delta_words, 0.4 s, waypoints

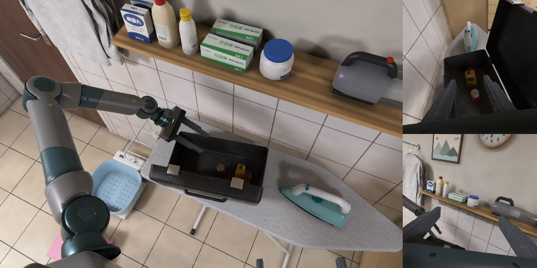R 129 614 83, 0 7 100, 100 -4 0, 128. L -75 1085 599, 76 60 -26, -34 2 -94, 60. Camera 2216, -6 86 51, 100 7 0

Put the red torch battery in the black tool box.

done
